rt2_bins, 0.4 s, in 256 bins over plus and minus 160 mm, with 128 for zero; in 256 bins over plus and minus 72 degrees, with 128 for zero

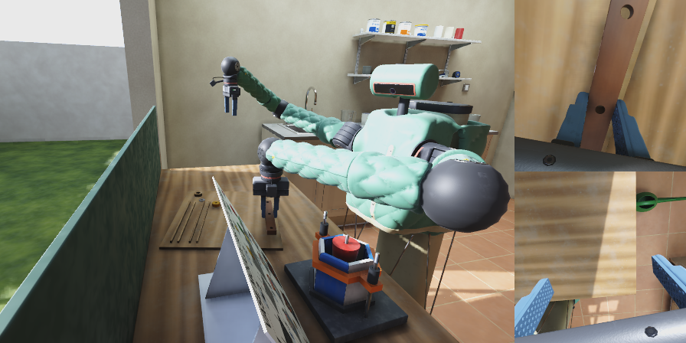R 568 -558 1174, 0 0 -100, 0 -100 0, 110. L 625 43 919, 0 0 -100, -94 35 0, 27. Camera 991 786 1344, -37 -87 -32, -92 38 3

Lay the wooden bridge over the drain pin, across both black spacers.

0 129 128 128 128 128 128 0 128 137 139 128 128 129 255
